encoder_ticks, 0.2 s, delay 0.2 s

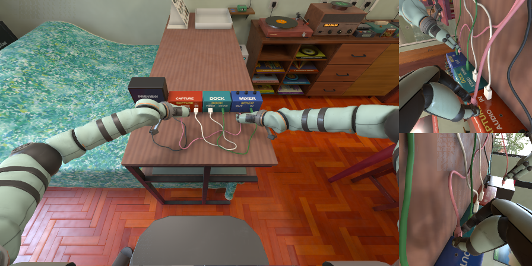R joints 75 58 -104 85 -88 -12 120, 598 -196 36, 77 0 -64, 0 100 0, 1, tips 13 30 105, 13 49 106, 6 37 56. L joints 52 43 -56 97 51 -37 -30, 581 67 95, 78 0 -63, 0 100 0, 1, tips 12 -28 106, 14 -46 106, 5 -37 56. Torso joints 282. Base. Head 0 49. Camera 116 -1 570, 59 0 -81, 0 -100 0
2903,2704,859,3021,1044,1913,3413,1,13,30,105,13,49,106,6,37,56,2643,2539,1408,3149,2624,1626,1712,1,12,-28,106,14,-46,106,5,-37,56,282,0,0,2048,2046,2604

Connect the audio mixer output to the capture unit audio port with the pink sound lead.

2937,2677,809,2980,948,1886,3562,0,13,35,103,14,43,104,6,37,55,2643,2539,1408,3148,2624,1627,1711,0,14,-39,103,14,-41,104,5,-37,56,282,0,0,2048,2046,2604
